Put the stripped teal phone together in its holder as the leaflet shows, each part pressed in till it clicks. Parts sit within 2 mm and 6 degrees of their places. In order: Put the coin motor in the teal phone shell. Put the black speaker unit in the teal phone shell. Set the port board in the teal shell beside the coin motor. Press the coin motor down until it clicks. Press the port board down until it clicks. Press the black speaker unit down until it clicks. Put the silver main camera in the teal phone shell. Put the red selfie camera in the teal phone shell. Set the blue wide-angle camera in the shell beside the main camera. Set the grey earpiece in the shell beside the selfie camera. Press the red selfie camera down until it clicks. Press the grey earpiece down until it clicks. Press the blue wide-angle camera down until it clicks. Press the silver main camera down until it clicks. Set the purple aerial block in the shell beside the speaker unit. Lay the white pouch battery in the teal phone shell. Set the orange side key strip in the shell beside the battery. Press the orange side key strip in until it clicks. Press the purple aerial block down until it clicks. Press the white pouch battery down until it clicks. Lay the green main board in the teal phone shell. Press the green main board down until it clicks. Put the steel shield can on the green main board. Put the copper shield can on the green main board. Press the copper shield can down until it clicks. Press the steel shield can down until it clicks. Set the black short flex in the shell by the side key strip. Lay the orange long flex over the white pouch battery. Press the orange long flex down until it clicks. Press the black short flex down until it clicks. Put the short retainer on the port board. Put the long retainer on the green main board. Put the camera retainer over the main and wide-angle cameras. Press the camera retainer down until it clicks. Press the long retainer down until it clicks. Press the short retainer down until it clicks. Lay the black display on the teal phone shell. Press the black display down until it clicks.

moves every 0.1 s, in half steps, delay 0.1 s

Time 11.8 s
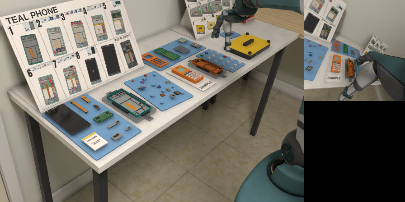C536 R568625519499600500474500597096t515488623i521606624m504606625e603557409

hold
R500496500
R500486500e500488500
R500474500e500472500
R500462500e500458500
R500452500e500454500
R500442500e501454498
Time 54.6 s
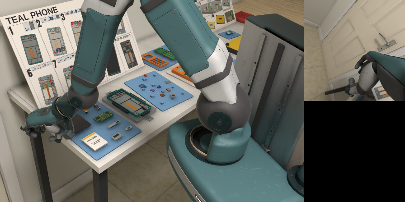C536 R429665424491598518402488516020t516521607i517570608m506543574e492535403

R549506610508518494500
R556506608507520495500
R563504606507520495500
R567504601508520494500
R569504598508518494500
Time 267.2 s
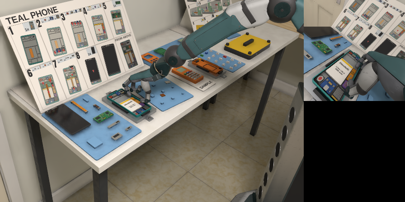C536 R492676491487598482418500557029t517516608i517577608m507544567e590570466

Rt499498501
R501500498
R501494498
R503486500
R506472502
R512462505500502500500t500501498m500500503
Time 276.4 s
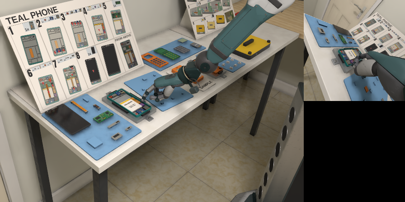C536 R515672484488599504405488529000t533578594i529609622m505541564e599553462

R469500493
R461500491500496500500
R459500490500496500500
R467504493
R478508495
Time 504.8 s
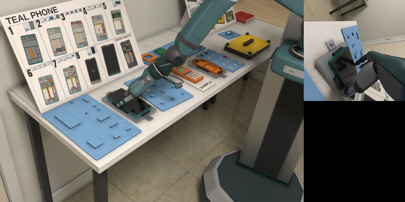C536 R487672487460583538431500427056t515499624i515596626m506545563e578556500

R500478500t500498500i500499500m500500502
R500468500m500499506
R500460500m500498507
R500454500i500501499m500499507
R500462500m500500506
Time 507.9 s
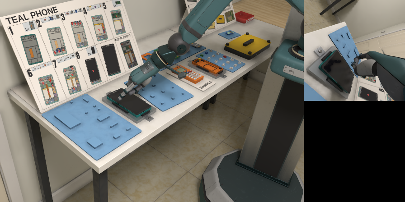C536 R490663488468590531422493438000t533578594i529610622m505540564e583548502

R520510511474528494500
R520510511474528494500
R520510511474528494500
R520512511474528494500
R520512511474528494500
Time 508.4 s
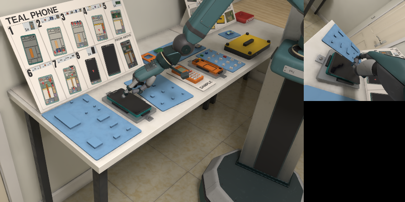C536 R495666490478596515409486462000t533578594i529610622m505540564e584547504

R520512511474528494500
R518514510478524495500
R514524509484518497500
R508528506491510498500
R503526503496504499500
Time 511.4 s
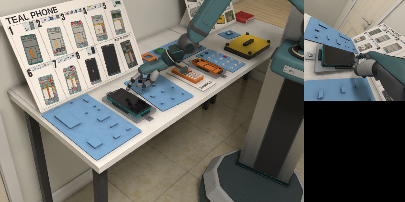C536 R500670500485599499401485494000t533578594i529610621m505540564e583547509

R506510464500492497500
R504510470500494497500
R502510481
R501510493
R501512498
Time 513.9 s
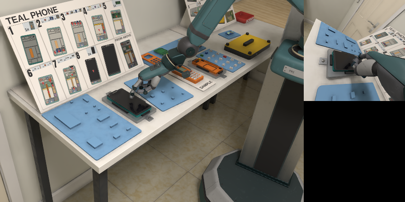C536 R501670493488599498401487489000t533578594i529603623m505540564e583548506

R504494501i500503499
R512480502
R523460503
R536440504
R545428506
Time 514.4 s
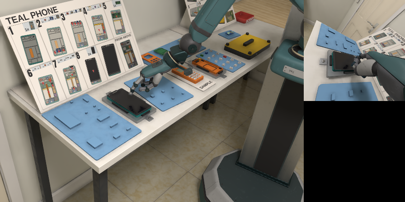C536 R504666493488599498401487489000t533578594i529610621m505540564e586544506

R549420507
R546424507
R539436506
R525458505
R512480502
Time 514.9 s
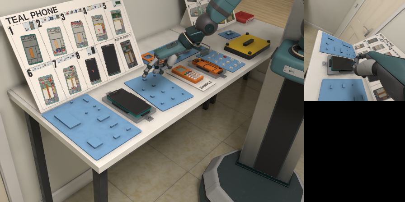C536 R515648494487599498401487489000t533578594i529610621m505540564e603530508

hold
hold
hold
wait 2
R498500499
hold
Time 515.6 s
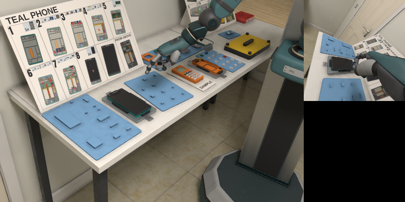C536 R516646495488599499401488489000t533578594i529610621m505540564e606528508

hold
hold
hold
hold
hold
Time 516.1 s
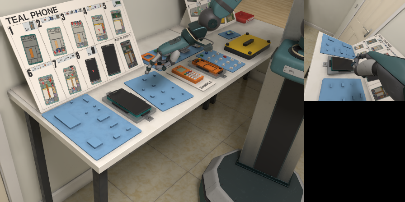C536 R516646494488599499401488489000t533578594i529610621m505540564e606528508

hold
hold
hold
hold
hold
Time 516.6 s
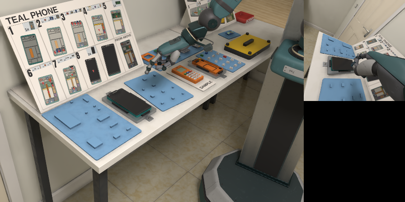C536 R516646494488599499401488489000t533578594i529610621m505540564e606528508

done
